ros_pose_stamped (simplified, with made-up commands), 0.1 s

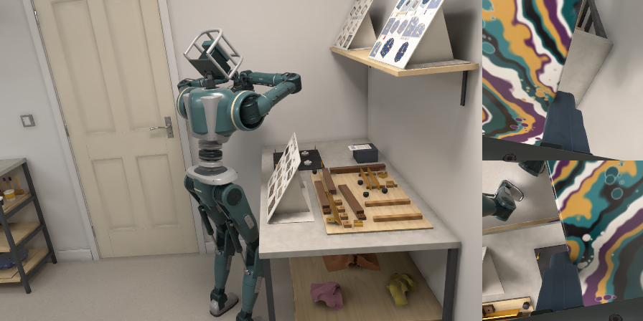R 324 79 316, 0 0 -100, 66 75 0, 0. L 491 274 315, 27 -22 -94, 65 76 1, 0. Base. Camera -1042 -1472 770, 60 73 -33, 75 -66 -11
right_pose: {position: {x: 0.3236, y: 0.0794, z: 0.3155}, orientation: {x: -0.352, y: -0.936, z: -0.001, w: 0.001}}
right_gripper: {position: 0.0000}
left_pose: {position: {x: 0.4913, y: 0.2743, z: 0.3150}, orientation: {x: 0.344, y: 0.922, z: -0.059, w: 0.166}}
left_gripper: {position: 0.0000}
base: {forward: 0.0000, left: 0.0000, turn_left: 0.000}

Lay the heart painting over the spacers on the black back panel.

right_pose: {position: {x: 0.3233, y: 0.0795, z: 0.3161}, orientation: {x: -0.353, y: -0.936, z: -0.001, w: 0.001}}
right_gripper: {position: 0.0012}
left_pose: {position: {x: 0.4905, y: 0.2740, z: 0.3157}, orientation: {x: 0.344, y: 0.922, z: -0.059, w: 0.166}}
base: {forward: 0.0034, left: 0.0028, turn_left: 0.001}
